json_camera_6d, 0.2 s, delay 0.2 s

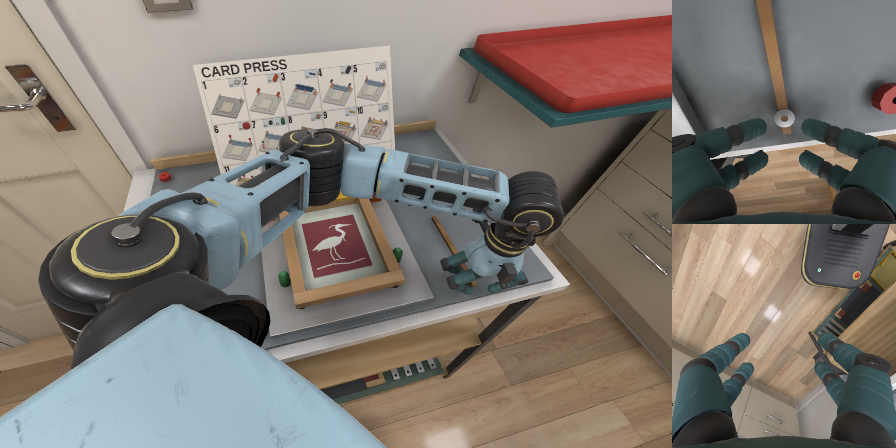R 429 334 216, 0 64 77, -78 -49 40, 70, tips 19 -43 131, 19 43 131, -19 43 131, -19 -43 131. L 262 115 573, 1 64 77, 100 -5 4, 29, tips 19 23 109, 19 -23 109, -19 -23 109, -19 23 109. Base. Head 46 50. Camera 534, 0 -64 -77
{"right": {"position": [0.429, 0.334, 0.216], "rotation": [-0.631, 0.593, -0.500, -0.776, -0.486, 0.403], "gripper": 0.070, "thumb": [0.019, -0.043, 0.131], "index": [0.019, 0.043, 0.131], "middle": [-0.019, 0.043, 0.131], "ring": [-0.019, -0.043, 0.131]}, "left": {"position": [0.262, 0.115, 0.573], "rotation": [-0.067, -0.764, 0.642, 0.998, -0.055, 0.039], "gripper": 0.029, "thumb": [0.019, 0.023, 0.109], "index": [0.019, -0.023, 0.109], "middle": [-0.019, -0.023, 0.109], "ring": [-0.019, 0.023, 0.109]}, "base": [0.000, 0.000, 0.000], "head": [0.811, 0.872]}

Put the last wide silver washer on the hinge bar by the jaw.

{"right": {"position": [0.429, 0.334, 0.216], "rotation": [-0.631, 0.593, -0.501, -0.776, -0.486, 0.402], "gripper": 0.070, "thumb": [0.019, -0.043, 0.131], "index": [0.019, 0.043, 0.131], "middle": [-0.019, 0.043, 0.131], "ring": [-0.019, -0.043, 0.131]}, "left": {"position": [0.263, 0.122, 0.580], "rotation": [-0.067, -0.764, 0.642, 0.998, -0.055, 0.038], "gripper": 0.030, "thumb": [0.019, 0.024, 0.110], "index": [0.019, -0.023, 0.109], "middle": [-0.019, -0.023, 0.109], "ring": [-0.019, 0.023, 0.109]}, "base": [0.000, 0.000, 0.000], "head": [0.810, 0.872]}
